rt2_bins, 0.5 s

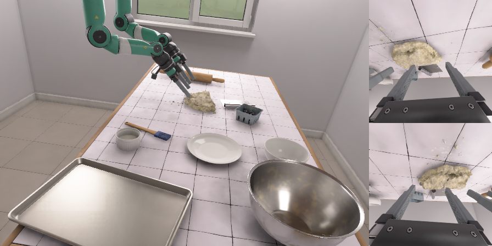R 372 -41 989, 65 14 -74, -13 99 7, 80. L 373 121 989, 65 -14 -74, 13 99 -7, 80. Base. Camera 449 -1204 1436, -6 88 -47, 99 12 9

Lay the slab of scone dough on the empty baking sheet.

0 162 131 96 121 153 128 0 161 127 96 133 152 128 0 128 128 128
